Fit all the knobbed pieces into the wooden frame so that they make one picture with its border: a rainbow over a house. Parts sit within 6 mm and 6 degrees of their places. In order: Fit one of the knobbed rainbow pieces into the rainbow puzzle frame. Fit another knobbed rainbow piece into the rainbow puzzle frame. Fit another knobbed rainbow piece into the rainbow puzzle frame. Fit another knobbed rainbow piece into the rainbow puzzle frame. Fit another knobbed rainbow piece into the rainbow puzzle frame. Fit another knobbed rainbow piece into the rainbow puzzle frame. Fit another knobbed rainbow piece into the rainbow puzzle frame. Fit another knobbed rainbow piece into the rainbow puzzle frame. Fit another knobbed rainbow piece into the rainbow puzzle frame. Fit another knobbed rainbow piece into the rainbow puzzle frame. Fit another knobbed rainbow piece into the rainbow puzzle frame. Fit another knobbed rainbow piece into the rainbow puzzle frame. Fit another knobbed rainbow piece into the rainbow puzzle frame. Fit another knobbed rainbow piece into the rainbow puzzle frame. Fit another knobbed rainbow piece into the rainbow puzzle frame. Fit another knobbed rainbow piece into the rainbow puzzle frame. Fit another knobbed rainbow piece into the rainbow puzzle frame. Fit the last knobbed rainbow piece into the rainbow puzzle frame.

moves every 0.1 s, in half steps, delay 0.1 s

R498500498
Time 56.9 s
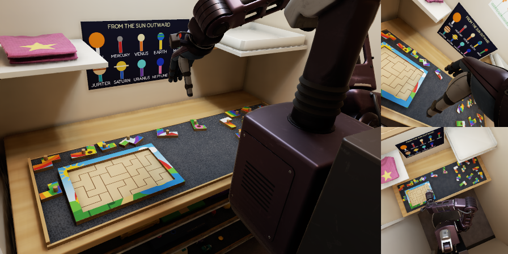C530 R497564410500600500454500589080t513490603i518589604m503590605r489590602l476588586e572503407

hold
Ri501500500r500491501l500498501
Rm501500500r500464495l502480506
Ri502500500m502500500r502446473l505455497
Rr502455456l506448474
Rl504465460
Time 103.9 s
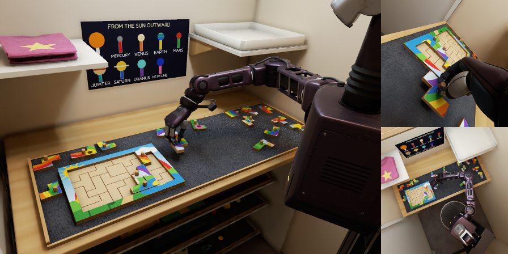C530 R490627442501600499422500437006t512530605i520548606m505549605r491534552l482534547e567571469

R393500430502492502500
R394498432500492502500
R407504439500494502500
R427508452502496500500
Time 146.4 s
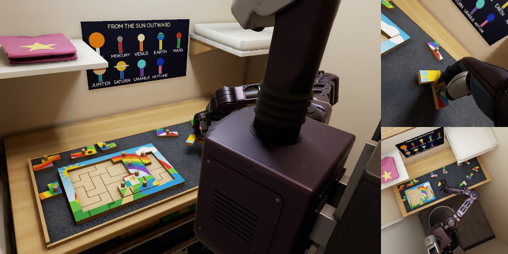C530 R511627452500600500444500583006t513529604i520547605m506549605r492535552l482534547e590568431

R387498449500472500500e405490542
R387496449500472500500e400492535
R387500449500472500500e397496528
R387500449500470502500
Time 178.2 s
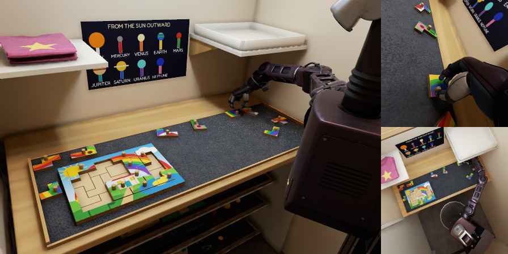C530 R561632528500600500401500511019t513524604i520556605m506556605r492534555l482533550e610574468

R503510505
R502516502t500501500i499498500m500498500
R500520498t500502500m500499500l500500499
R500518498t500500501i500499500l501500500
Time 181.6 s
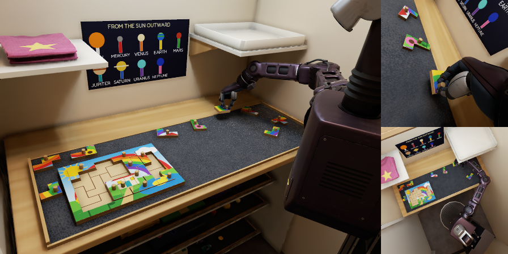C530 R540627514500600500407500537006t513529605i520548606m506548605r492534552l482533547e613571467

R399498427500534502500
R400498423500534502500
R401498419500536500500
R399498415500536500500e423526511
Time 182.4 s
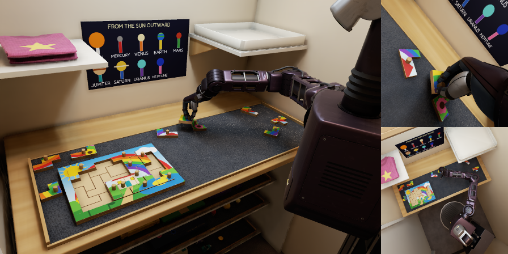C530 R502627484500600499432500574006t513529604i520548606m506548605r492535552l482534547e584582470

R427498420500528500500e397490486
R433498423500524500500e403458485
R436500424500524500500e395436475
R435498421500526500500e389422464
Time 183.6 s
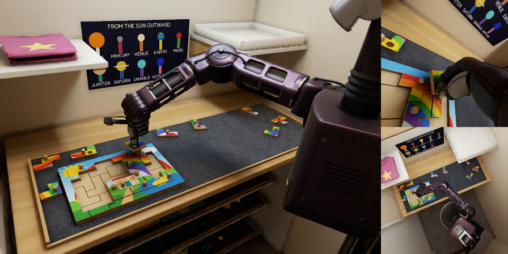C530 R459627432500600500491500600006t513529604i520548606m506548605r492535552l482534547e519556425

R454504417500526500500e454524362
R463508432500522500500e470540375
R479516458500514502500e484542422
R489520480e493534460
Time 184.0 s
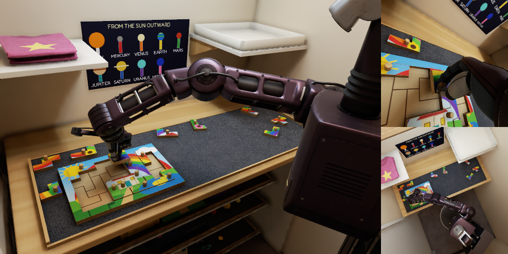C530 R450628416500600500509500600006t513529604i520548606m506548605r492535552l482534547e512563401

R499516496
hold
hold
hold
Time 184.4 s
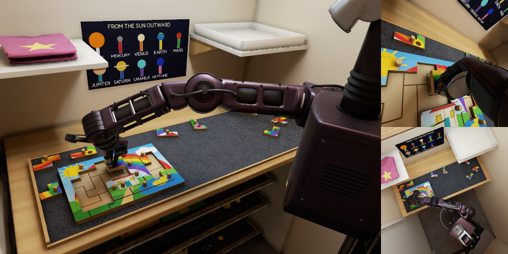C530 R449631415500600500510500599006t513529604i520548606m506548605r492535552l482534547e511565400

hold
hold
R502500502
R504500503
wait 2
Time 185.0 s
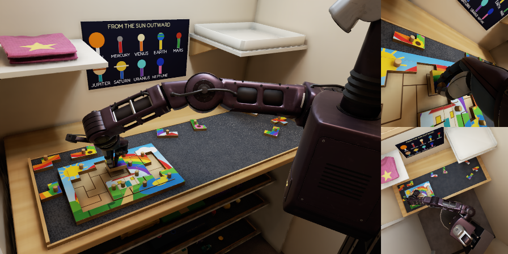C530 R449631416500600500510500599006t513529604i520548606m506548605r492535552l482534547e511564400

hold
R503500496504498501500
R501504494508494499500
R501506494510494500500
R501510496506496501500
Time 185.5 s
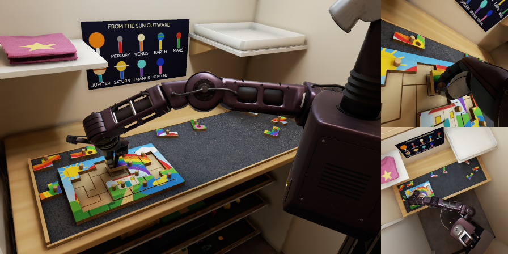C530 R449632415500600503508497600006t513529604i520548606m506548605r492535552l482534547e511565399

R502510498
R502510498
R504508503e500510512
R504508503500498500500e499510514
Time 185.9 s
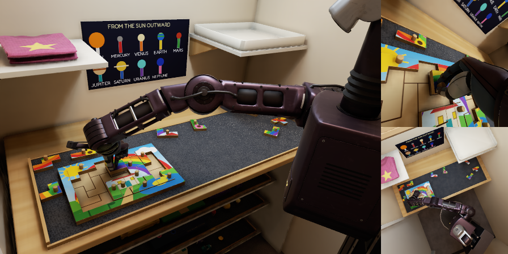C530 R449634415499600505507495600006t513529604i520548606m506548605r492535552l482534547e511566400

R502510502e500512510
R500508498
hold
R502500498
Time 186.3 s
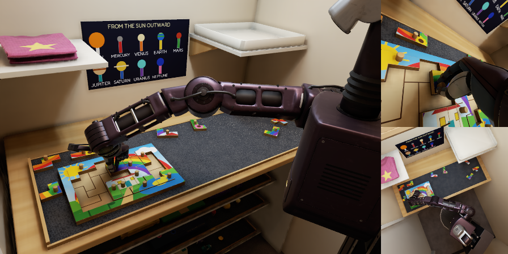C530 R449636416499600505506496600006t513529604i520548606m506548605r492535552l482534547e511568401

Rt501503499
hold
Ri500498499
Rt500501500i500499500m500499500
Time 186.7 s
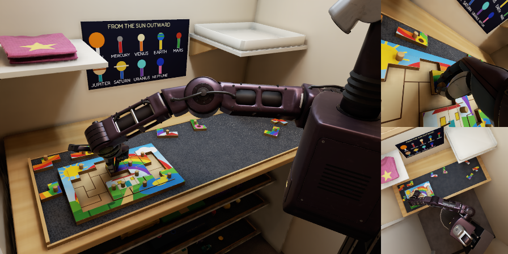C530 R450636416499600505506495600006t513529604i520548606m506548605r492535552l482534547e511568401

Rt500499500i500501500m500501500
Rt500497500i500503500m500503500
Rt500496500i500504500m500505500
Rm500504500
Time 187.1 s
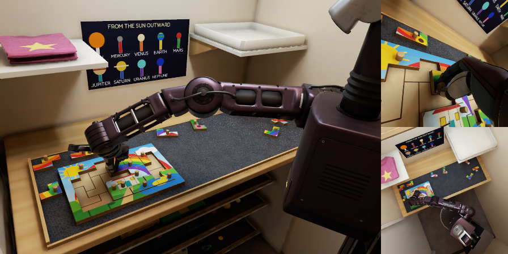C530 R450636416499600505506495600009t513527604i520549606m506550605r492535552l482534547e511568401

Rt500499500i500504500r500500501l500500501
Ri500502500r500500502
hold
R502486498r500500502l500500501
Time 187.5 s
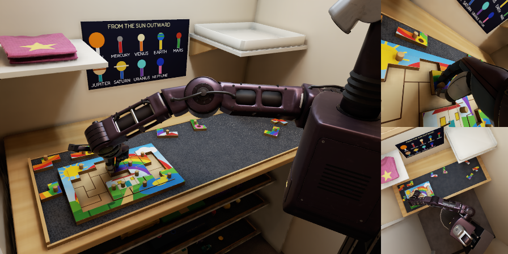C530 R450636416499600505506495600015t513525604i520553606m506553605r492535553l482534547e511568401

R500472500l500500501
R494464509500494500500l500500501
R488470524500484500500t500497500i500502499m500503500r500499501l500500501
R476480553498466498500e507488550
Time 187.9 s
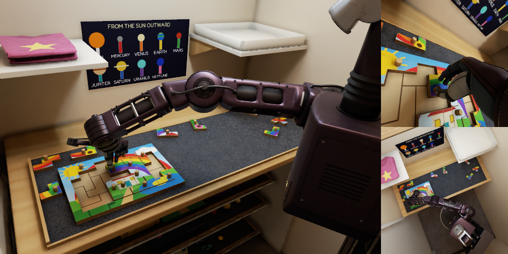C530 R448630419499600505498495600017t513524604i520554605m506554605r492534555l482534549e512564403

R469492582498450498500e512502579
R475498605498438498500t500499500i500501500l501499501e525502608
R487500616498432500500e542500627
R505498617498430500500e561500637
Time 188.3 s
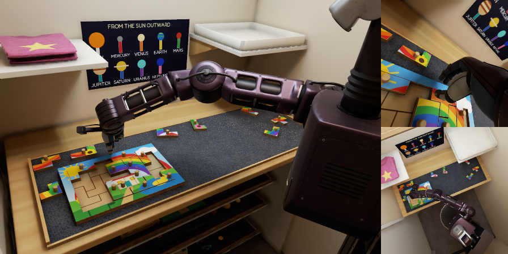C530 R443629437500600503462497592020t513523604i520556605m506556605r492534555l482533550e517564423

R522496614498430500500e574498631
R544498607500428500500
R561498600500430500500
R581500592498430500500
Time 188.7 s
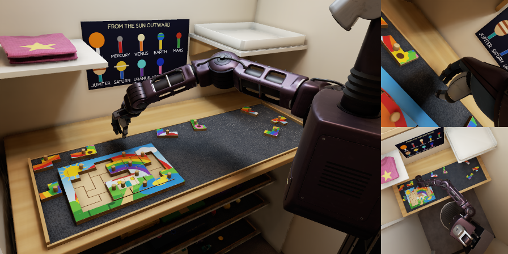C530 R451629459500600502423498563020t513523604i520556605m506556605r492534555l482533550e534563448

R595498582498430500500
R610498568498430500500
R618498554498432498500
R615500537498438498500
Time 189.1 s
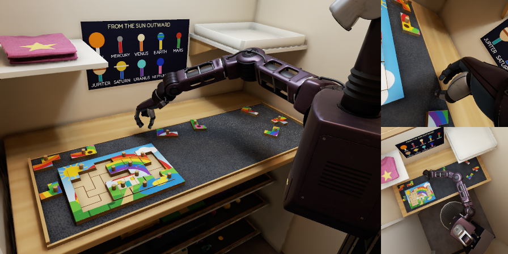C530 R472629474500600501402499520020t513523604i520556605m506556605r492534555l482533550e558564465

R602502520498448500500
R570506506498466500500
R536510500498482498500e529506507
R511510496
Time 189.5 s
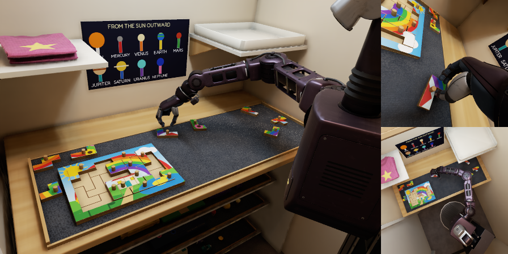C530 R487630477499600500400499494020t513523604i520556605m506556605r492534555l482533550e573567470

hold
hold
R502498498
hold
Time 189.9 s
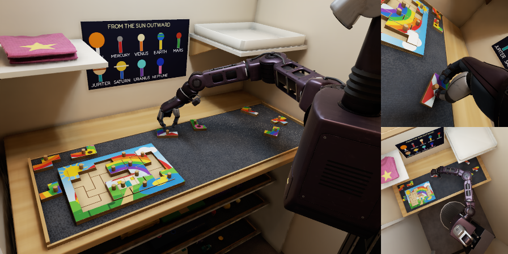C530 R488631477500600500400500494020t513523604i520556605m506556605r492534555l482533550e573567470

R500504498
R497520495
R497532495t500502500m500499500
R497530495t500504499i499499500m499498499r500500499l500500499
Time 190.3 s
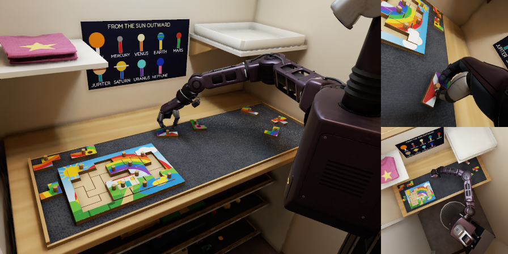C530 R487635477500600500400500494020t513523604i520556605m506556605r492534555l482533550e572568469

R498518498t500505500i500496500m500495500r500500501l500500501
R500508498m500495500
Ri500496500m500496500r500500501l500500501
Rt500503500i500496500m500495500
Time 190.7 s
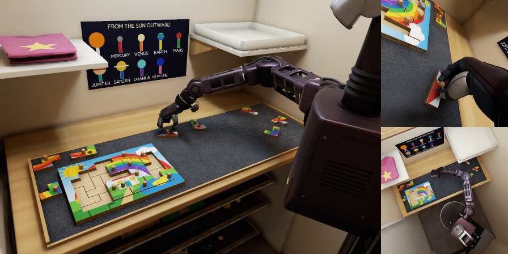C530 R487637477500600500400500494011t513527604i520552605m505551605r492533556l482533551e571570469

R500500498t500504500i500496500m500495500
Rt500504500i500495500m500495500
R501500496t500499500i500498500m500495500
Rt500504499m500499499r500500499l500500499
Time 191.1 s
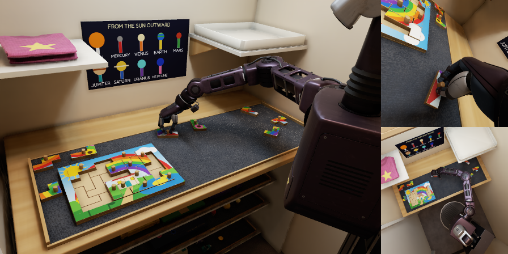C530 R487637477500600500400500494006t513529605i520549606m505546606r492533556l482533550e571570469

Ri499499499r500500498l500500498
hold
Rr500500498l500500498
R500500498r500500498
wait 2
R500480498
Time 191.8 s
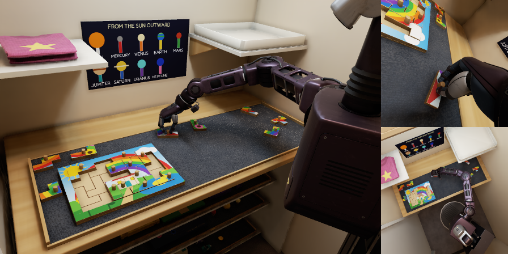C530 R487638477500600500400500494006t513529605i520549605m506547605r492533553l482533548e571570469

R501458496m500498499r500501499l500501499
R496444487502498502500
R488448474500496502500
R473466444500490500500
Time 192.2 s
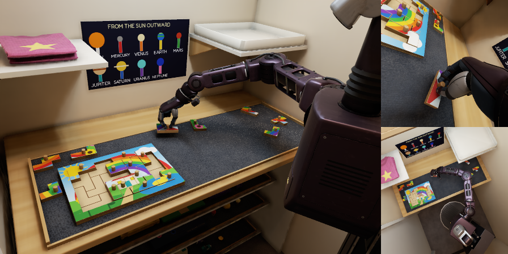C530 R486629475499600500400500492006t513530605i520549605m506547605r492534552l482534547e572566470

R458486415500486500500
R448496395500484500500e446480482
R445498389500482500500
R446498385500480500500
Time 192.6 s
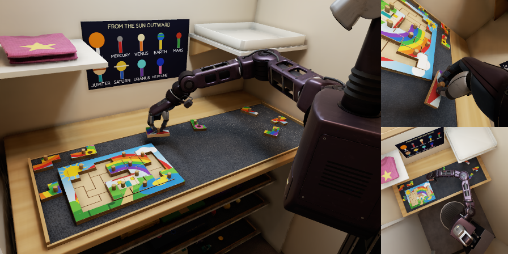C530 R476627456500600500402500482006t513530605i520549605m506547605r492534552l482534547e562563466

R446498383500480500500
R446500383500482500500e427496463
R444498384500482500500e427496456
R444498382500480502500e426498450
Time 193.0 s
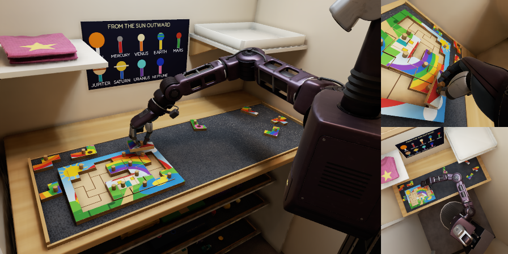C530 R465627433500600500405500469006t513530605i520549605m506547605r492534552l482534547e547562459

R445500387500480502500e425506444
R453504400500484500500e439506446
R463508420500488500500
R478516451500492502500
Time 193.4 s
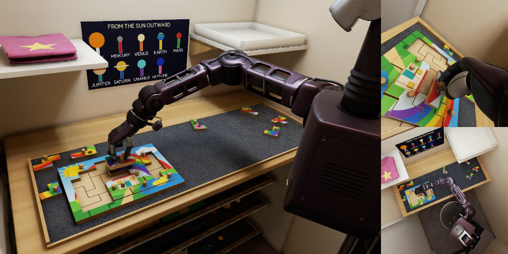C530 R454628413500600500409500458006t513530605i520549605m506547605r492534552l482534547e534564448

R490522476
R497518493
hold
hold
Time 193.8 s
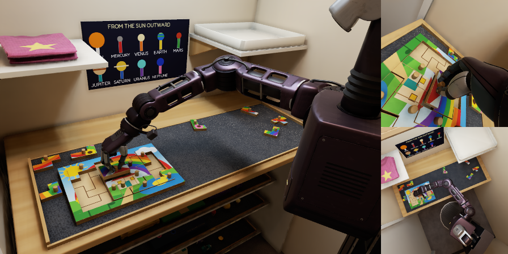C530 R453632410499600500410499456006t513530605i520549605m506547605r492534552l482534547e531566446

hold
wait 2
R500502498500500498500
R500506498503502496500
R500510498
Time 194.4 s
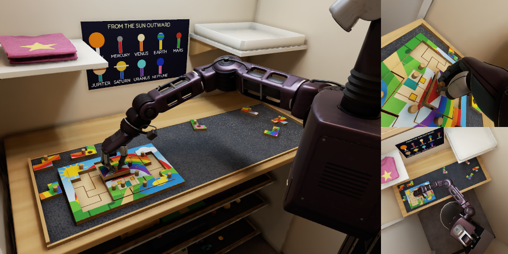C530 R453632410501600500410501456006t513530605i520549605m506547605r492534552l482534547e531567446

R502510498
R502510498
R502510498500498500500
R502510498
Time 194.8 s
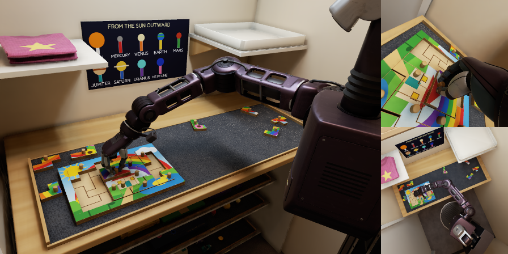C530 R453634410501600501410501457006t513530605i520549605m506547605r492534552l482534547e531568445

R502508498500498500500
R502508498
R500506498
hold
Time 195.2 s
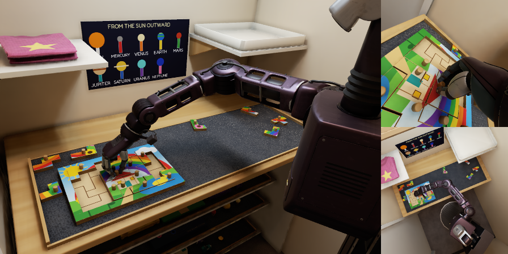C530 R453636411501600501410501456006t513530605i520549605m506547605r492534552l482534547e531569445

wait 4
R501500496
hold
hold
Rt501502499i500499500m500499500
Rt500501500i500499500m500499500
Rt500498500i500502500m500502500
Rt500496500i500504500m500504500
Ri500504500m500504500
Ri500503500
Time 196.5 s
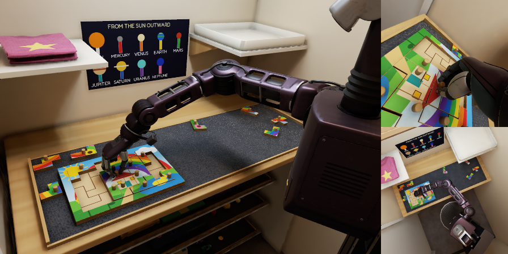C530 R453636410501600501410501456010t513527604i520551605m506550605r492534552l482534547e531569445

Rt500498500i500502500
Ri500502500m500501500
R500494498t500498500i500502500
R501478496m500501500
R506466501500502500500t500497500i500502500m500504500r500500501l500500501
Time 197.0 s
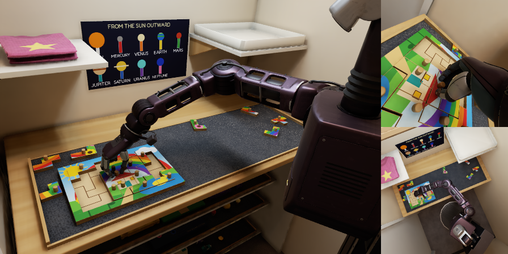C530 R453635410501600501410501456016t512524604i520554605m506552605r492534552l482534547e531568445

R518468513500506500500t500498500m500504500r500500502
R534478535500514500500t500499500r500499502e533468532
R557488557500524500500r500500502l500500501e554462548
R576496575500530500500r500500502l501499502e571464557
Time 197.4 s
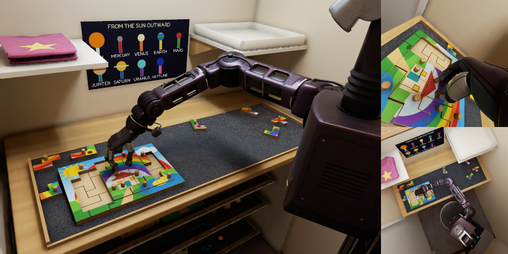C530 R460630417501600500407501464020t512523604i520556605m506555605r492534554l482534548e537562452

R586500585500534500500
R588500587500536500500l500500501
R586498587500536500500l500500501
R586500589500536498500
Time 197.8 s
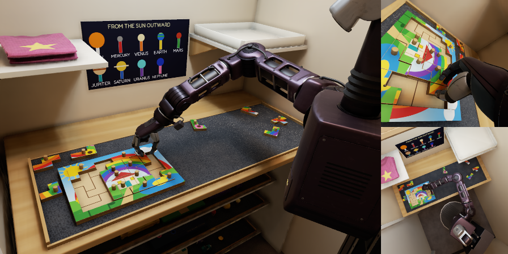C530 R477630435500600500401500488020t512523604i520556605m506556605r492534555l482533550e556559464

R588500589500536498500
R586500587502536500500e604508531
R586500587502536500500e602506522
R586500587500536498500e599506514
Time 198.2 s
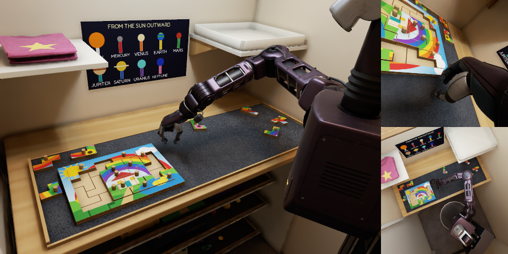C530 R495630453500600500401500514020t512523604i520556605m506556605r492534555l482533550e577561470

R586498587500536498500e600512508
R586498587500536500500e599518502
R586498587500536500500
R586500587500536500500
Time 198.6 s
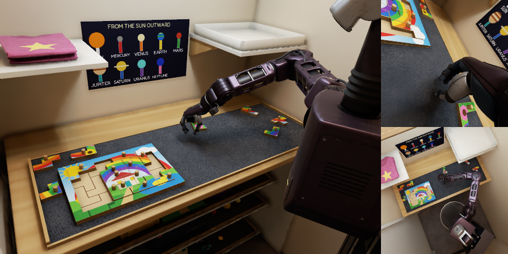C530 R513630471500600500408500539020t512523604i520556605m506556605r492534555l482533550e598564471

R586500589502536498500
R586500589502536498500
R586500589500536500500
R588500589500536500500
